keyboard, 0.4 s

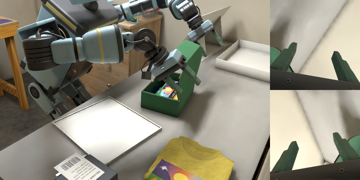R 185 396 735, 73 67 -15, -54 69 48, 72. L 365 398 1094, 55 69 -48, 72 -68 -15, 72. Base. Camera 591, 1 49 87, 100 -3 0

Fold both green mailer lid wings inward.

R> a14 w23 i2 L> a28 s4 k1 j2
